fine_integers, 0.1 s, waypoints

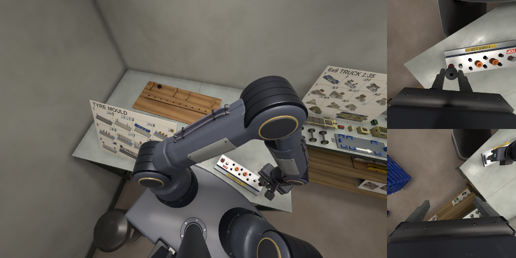R 331 -431 1157, 1 0 -100, 29 96 0, 110. L 293 -162 880, 0 0 -100, 23 97 0, 31. Base. Head 35 61. Camera 25 34 1577, 39 27 -88, 57 -82 0
33133,-43116,115730,4665,31008,6,11000,29288,-16177,88004,-3669,-31179,-57,3102,0,0,0,6032,10729

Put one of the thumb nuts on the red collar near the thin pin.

33129,-43075,115745,4664,31007,-12,11000,29280,-16248,87033,-3709,-31189,-84,34,22,27,0,6006,10711
